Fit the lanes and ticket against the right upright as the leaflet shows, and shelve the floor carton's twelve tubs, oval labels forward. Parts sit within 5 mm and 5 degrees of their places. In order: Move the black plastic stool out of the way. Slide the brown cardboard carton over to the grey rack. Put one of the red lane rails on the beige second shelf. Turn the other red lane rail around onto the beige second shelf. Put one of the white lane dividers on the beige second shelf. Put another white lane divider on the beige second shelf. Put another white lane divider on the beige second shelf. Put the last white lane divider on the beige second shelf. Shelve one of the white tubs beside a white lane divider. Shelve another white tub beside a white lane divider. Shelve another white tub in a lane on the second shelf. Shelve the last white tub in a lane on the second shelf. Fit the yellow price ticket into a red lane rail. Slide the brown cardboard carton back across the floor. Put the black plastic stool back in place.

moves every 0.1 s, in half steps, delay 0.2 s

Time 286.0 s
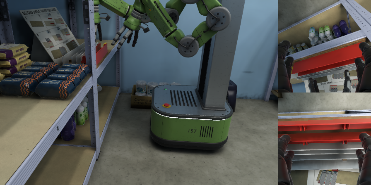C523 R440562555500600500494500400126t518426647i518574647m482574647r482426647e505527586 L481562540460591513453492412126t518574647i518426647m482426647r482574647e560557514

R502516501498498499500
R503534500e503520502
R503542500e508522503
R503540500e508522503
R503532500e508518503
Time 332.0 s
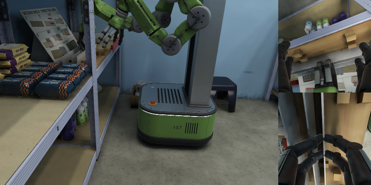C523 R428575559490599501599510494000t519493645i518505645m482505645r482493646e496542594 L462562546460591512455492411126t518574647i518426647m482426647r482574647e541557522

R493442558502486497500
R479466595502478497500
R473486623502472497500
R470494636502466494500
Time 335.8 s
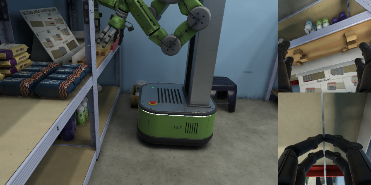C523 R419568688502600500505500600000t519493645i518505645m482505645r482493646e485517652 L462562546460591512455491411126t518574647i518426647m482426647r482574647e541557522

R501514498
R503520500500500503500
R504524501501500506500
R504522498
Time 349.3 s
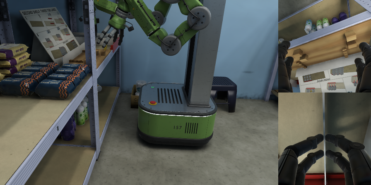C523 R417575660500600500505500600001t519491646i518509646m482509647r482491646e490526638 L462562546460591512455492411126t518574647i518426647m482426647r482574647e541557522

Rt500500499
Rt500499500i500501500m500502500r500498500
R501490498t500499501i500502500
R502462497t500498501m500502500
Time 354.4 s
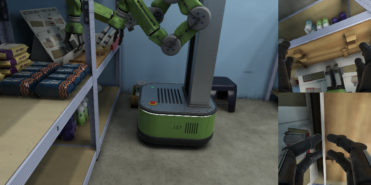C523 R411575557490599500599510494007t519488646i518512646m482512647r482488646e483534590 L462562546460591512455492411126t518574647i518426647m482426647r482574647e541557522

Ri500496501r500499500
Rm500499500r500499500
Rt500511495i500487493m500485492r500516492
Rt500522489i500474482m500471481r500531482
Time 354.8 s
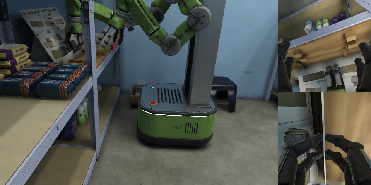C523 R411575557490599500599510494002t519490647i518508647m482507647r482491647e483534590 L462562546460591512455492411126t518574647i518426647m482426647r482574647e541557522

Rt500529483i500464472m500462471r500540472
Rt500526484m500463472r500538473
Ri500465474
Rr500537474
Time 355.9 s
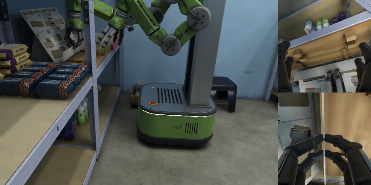C523 R412568557490599500599510494000t519493645i518505645m482505646r482493646e483530590 L462562546460591512455492411126t518574647i518426647m482426647r482574647e541557522

R520484627505464494500
R522494641505458494500
R522496641505452494500
R518498636505440494500
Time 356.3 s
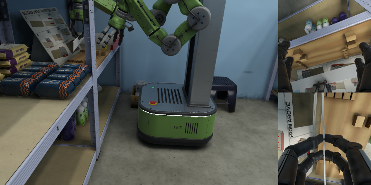C523 R415559575491600500599509513000t519493645i518505645m482505646r482493646e488526600 L462562546460591512455492411126t518574647i518426647m482426647r482574647e541557522

R514500628505430494500
R513502614505426494500
R510502601505424494500e506484541
R508502590504424495500e500494536
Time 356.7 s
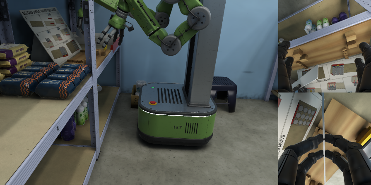C523 R419559603495600499585505553000t519493645i518505645m482505646r482493646e494523614 L462562546460591512455492411126t518574647i518426647m482426647r482574647e541557522

R506506583502424497500e497500533
R499512573502430497500e492500529
R489518560501440498500
R479522540501452498500
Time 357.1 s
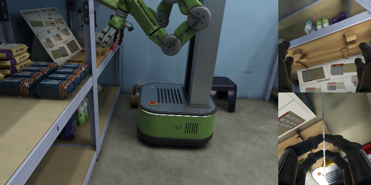C523 R420560623499600499544501590000t519493645i518505645m482505646r482493646e495521622 L462562546460591512455492411126t518574647i518426647m482426647r482574647e541557522

R477524523502464501500
R486514512502480501500
R496504502
hold
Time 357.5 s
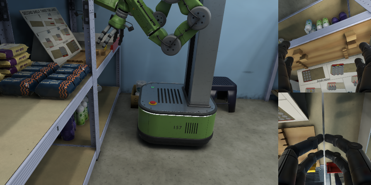C523 R417565633500600500508500600000t519493645i518505645m482505646r482493646e491521626 L462562546460591512455492411126t518574647i518426647m482426647r482574647e541557522

R501498498
hold
hold
hold
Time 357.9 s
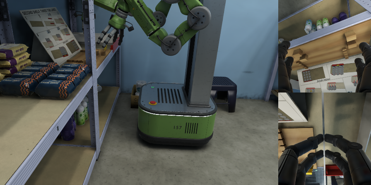C523 R416566633500600500506500600000t519493645i518505645m482505646r482493646e490521626 L462562546460591512455492411126t518574647i518426647m482426647r482574647e541557522

R501498498
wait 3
R503500500498500499500t500525484i500466475m500463473
R504504501500498497500
R503508502
R502508501
R497508500500500500500
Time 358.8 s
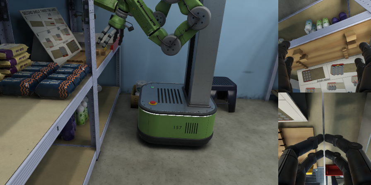C523 R416567633501600500505500600000t519493645i518505645m482505646r482493646e490521626 L462562546460591512455492411126t518574647i518426647m482426647r482574647e541557522

R493506499
R494510501
R500514500
R504522501500500503500
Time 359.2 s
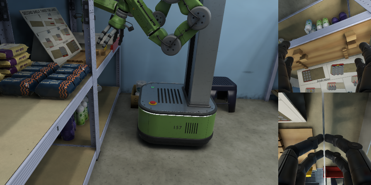C523 R415569633502600500505500600000t519493645i518505645m482505646r482493646e489522627 L462562546460591512455492411126t518574647i518426647m482426647r482574647e541557522

R504524501501500506500
R504522501
R503516500
hold
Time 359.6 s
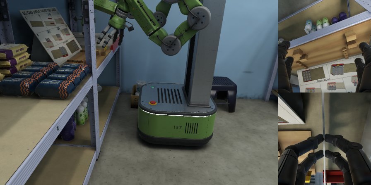C523 R415573634500600500505500600000t519493645i518505645m482505646r482493646e490526627 L462562546460591512455492411126t518574647i518426647m482426647r482574647e541557522

hold
R503498500
hold
Rt500520489i500473483m500471481r500530481
Rt500507497i500490495m500489495r500511495 L502498507500502500500
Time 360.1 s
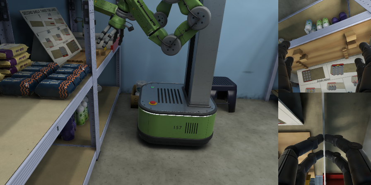C523 R416575634500600500505500600000t519493645i518505645m482505646r482493646e491528626 L462562546460591512455492411126t518574647i518426647m482426647r482574647e541557522

R500496500t500499500i500501500m500501500r500499500 L502498514502504501500e500498500
Rt500499500 L502498520502506501500e502498501
R500496500t500498500i500501500m500501500r500499500 L503496522503508502500e500498500
R503494500t500498499i500501499m500501499r500499499 L502496527503510502500e496500502
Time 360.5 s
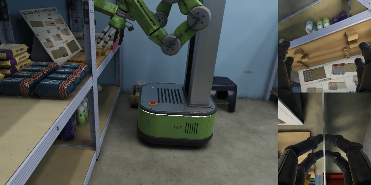C523 R416575634500600500505500600000t519492646i518507646m482506646r482492646e491528626 L462562547460591513454492412126t518574647i518426647m482426647r482574647e541557522

R503490500t500494500i500507500m500507500r500494500 L502496530503510502500e493504502
R501480498t500488501i500513500m500515500r500487500 L503496532502510504500e492506504
R502468501499502502500t500483501i500518500m500519500r500483500 L504496534502510504500e491506505
R510452513499506504500t500481500i500519500m500520500r500482500 L503494535505512504500e491506505
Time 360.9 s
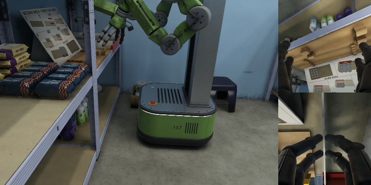C523 R416574634500600500505500600005t519489645i518509646m482509646r482489646e491527626 L462561553460590517448493415126t518574647i518426647m482426647r482574647e540557522

R523446528498514506500t500481500i500520500m500519500r500482500 L503494535505512504500
R547460557496528512500t500482500i500520500m500519500r500481500 L503494535505512504500
R567480583494540518500t500482500i500520500m500519500r500481500e569544528 L503496535502512504500e493502502
R579488597491546521500t500482500i500519500m500519500r500481500 L505496536504512505500
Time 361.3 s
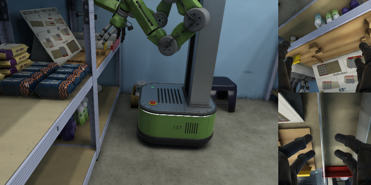C523 R418565636496600499510501600047t519467646i518530646m482531646r482469646e494523628 L463560561459588522442493419126t518574647i518426647m482426647r482574647e538558523

R584490604490550523500t500486500i500516500m500516500r500484500 L505496536505512504500
R586490605488550521500 L503494535505510504500
R588496602485550519500 L503496535504510505500
R592506597482550514500i500502500 L502496537504512505500
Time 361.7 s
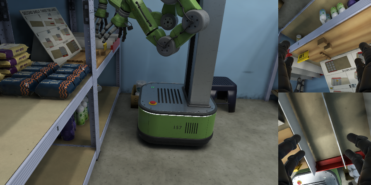C523 R433562656480598497540511591092t519445647i518553646m482553647r482447647e510533634 L463560569459587528435493424126t518574647i518426647m482426647r482574647e537559524

R598518589481550508500 L503496535504512505500
R603534576480548502500 L503496535504512505500
R608548564480546497500 L503496535504512505500
R607562548483544489500 L503496532504510505500
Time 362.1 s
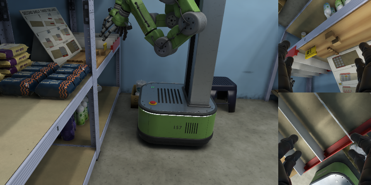C523 R451563676467594494567528569100t519442647i518558646m482557647r482443647e524541637 L463559577458585533429492430126t518574647i518426647m482426647r482574647e534560526

R606572537485542483500 L503494532504510505500
R603578524488536480500 L503496532504510505500
R602584516490532480500 L502496530504510505500
R599590506493528479500 L502496527502508504500
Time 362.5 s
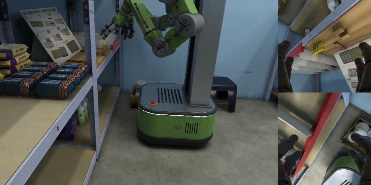C523 R473575688469595492586531540100t519442647i518558646m482558647r482442647e534546635 L464558584458583538424491436126t518574647i518426647m482426647r482574647e532562528

R596594497495524481500 L503496525502508504500
R591596487499518482500 L503498522502508504500
R587598479504512482500 L502498520504506505500
R582600473506506482500 L502498517502504504500
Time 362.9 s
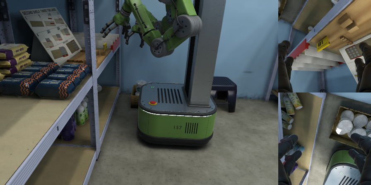C523 R495593690481598492596521519100t519442647i518558646m482558647r482442647e540552628 L464557591458581541420489440126t518574647i518426647m482426647r482574647e530562530

R577600469506504482500 L502496517503504502500
R568590472507504485500 L502498514503506502500
R557574476507504488500 L501498511
R542554482506502489500 L501498508500502503500
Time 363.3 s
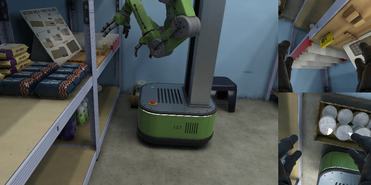C523 R512614685492600496599508513100t519442647i518558646m482558647r482442647e545559617 L464557595457579544419488443126t518574647i518426647m482426647r482574647e529563531

R528536487503500492500 L501498508500502503500
R515518494
hold
hold
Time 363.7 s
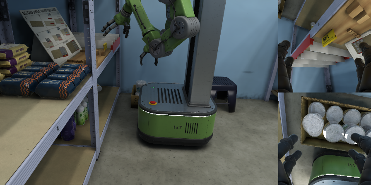C523 R522627681499600499599501512100t519442647i518558646m482558647r482442647e548562609 L464557597457578546417486445126t518574647i518426647m482426647r482574647e529564532

hold
Rt500521500i500484501m500497500r500503500
Rt500527501i500483501
Rt500528499i500483501m500497500r500503500
Rt500530492i500487499
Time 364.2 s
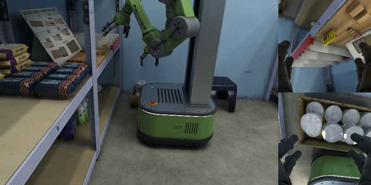C523 R523628681499600500599501512094t519446647i518556647m482557647r482443647e548562609 L464557598457578546417487445126t518574647i518426647m482426647r482574647e529564532

Rt500530488
Rt500528485
Rt500524483i500498500
Rt500520486
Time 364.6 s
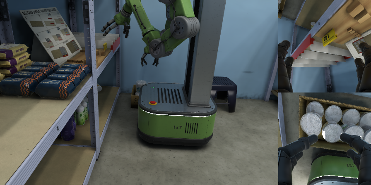C523 R523628681500600500599501512034t519486641i518536647m482555646r482445647e548562609 L464557598457578546417487445126t518574647i518426647m482426647r482574647e529564532

Rt500516489
Rt500514491
Rt500513491
Rt500512490
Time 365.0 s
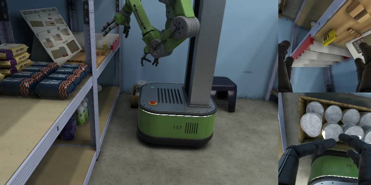C523 R523628681500600500599501512005t519514623i518535647m482555646r482445647e548562609 L464557598457578546417487445126t518574647i518426647m482426647r482574647e529564532

Rt500508492i500492500
Rt500504494i500492502
Rt500501494i500484497
Rt500499496i500484496
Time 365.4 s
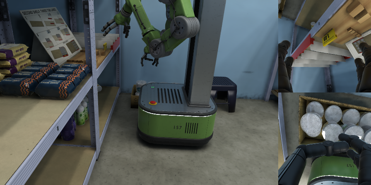C523 R523628681500600500599501512000t519529611i518533647m482555646r482445647e548562609 L464557598457578546417487445126t518574647i518426647m482426647r482574647e529564532

Rt500499497i500484495
Rt500499497i500485495
Rt500500495i500485494
Rt500501494i500485494
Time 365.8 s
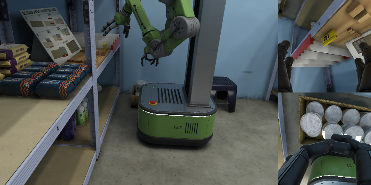C523 R522628681500600500599501512000t519528607i518519644m482555646r482445647e548562609 L464557598457578546417487445126t518574647i518426647m482426647r482574647e529564532

Rt500502493i500486493
Rt500502494i500486493
Ri500486493
Ri500487492
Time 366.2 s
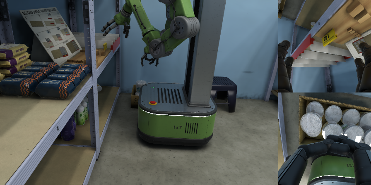C523 R522628681500600500599501512000t519526604i518511640m482555646r482445647e548562609 L464557598457578546417487445126t518574647i518426647m482426647r482574647e529564532

Ri500487492
R500500500500504500500i500487492
R498500499500526500500t500503498i500488492
R496502499500550500500i500488491
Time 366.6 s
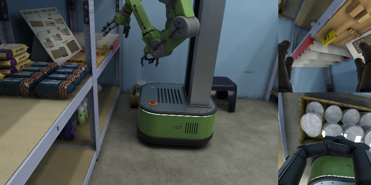C523 R522628681500600500599501512000t519525602i518505635m482555646r482445647e548562609 L464557598457578546417487445126t518574647i518426647m482426647r482574647e529564532

R494504498500566500500i500488491
R494504498500572500500t500502496i500489491
R494504498500574500500t500502495i500489491
R493506499500574500500i500489491
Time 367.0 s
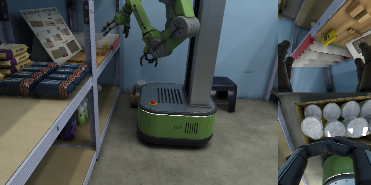C523 R522628681500600500598500480000t518525602i518502631m482555646r482445647e548564609 L464557598457578546417487445126t518574647i518426647m482426647r482574647e529564532

R493506499500574500500i500489491
R493506499500574500500t500502499i500490491
R492506497500574500500i500490491
R492506497500574500500i500490491
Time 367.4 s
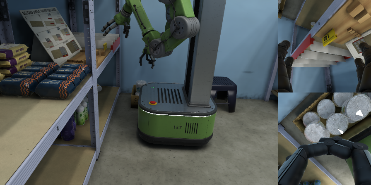C523 R520629681500600500573500432000t518525598i518498627m482555646r482445647e548566609 L464557598457578546417487445126t518574647i518426647m482426647r482574647e529564532

R494506498500576500500t500502500i500490490
R493508499500576500500t500503501
R491510498500574500500t500503502i500490490
R492510497500574500500t500503503
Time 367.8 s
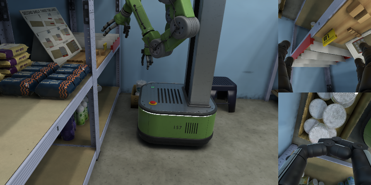C523 R519631680500600500527500404000t518525597i518497624m482555646r482445647e549568609 L464557598457578546417487445126t518574647i518426647m482426647r482574647e529564532

R494510498500574500500t500503502
R491512498500574500500t500502501i500490490
R491514498500574500500i500490490
R490520497500574500500
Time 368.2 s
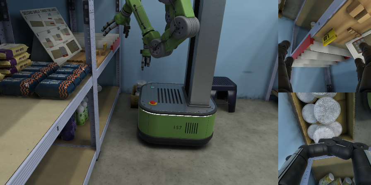C523 R517633680500600500472500404000t518526598i518498624m482555646r482445647e549570610 L464557598457578546417487445126t518574647i518426647m482426647r482574647e529564532

R487534497500570500500t500502502
R482546496500566500500t500502503
R481558495502564501500t500502504i500491490
R481562495502560501500
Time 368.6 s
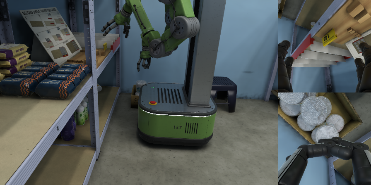C523 R515638680501600500427500432000t518526597i518497623m482555646r482445647e549573611 L464557598457578546417487445126t518574647i518426647m482426647r482574647e529564532

R484552495500546503500t500502502i500490490
R488534496500530503500t500501502i500490491
R494516498502516501500
hold
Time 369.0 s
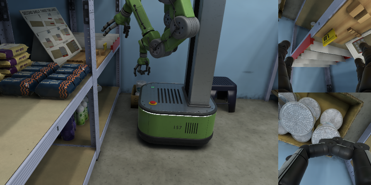C523 R510651679501600500405500468000t518527597i518499623m482555646r482445647e548576613 L464557598457578546417487445126t518574647i518426647m482426647r482574647e529564532

Rt500502503
Rt500502504i500491490
R500502500t500502505
R500522500t500502504
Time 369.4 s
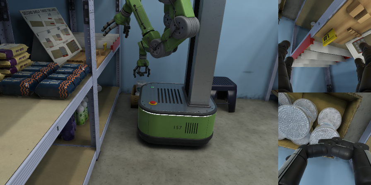C523 R510653678500600500403500475000t518526597i518497622m482555646r482445647e548577613 L464557598457578546417487445126t518574647i518426647m482426647r482574647e529564532

R500544497t500501503
R500550497499498502500t500501502i500490491
R500542500
R501532498t500501503
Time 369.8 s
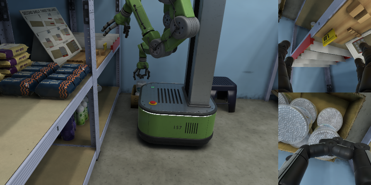C523 R510659678500600500403500474000t518527597i518499623m482555646r482445647e548577614 L464557598457578546417487445126t518574647i518426647m482426647r482574647e529564532

R501524498t500502504i500491490
R500514500t500502505
R500506500t500502506i500491491
Rt500502505
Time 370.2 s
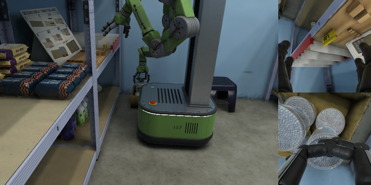C523 R510666678500600500403500474000t518527596i518498621m482555646r482445647e547579616 L464557598457578546417487445126t518574647i518426647m482426647r482574647e529564532

Rt500501503
Rt500500503i500490491
hold
Rm500491500r500509500
Rt500501504i500491491m500483501r500517501
Rm500483500r500517500
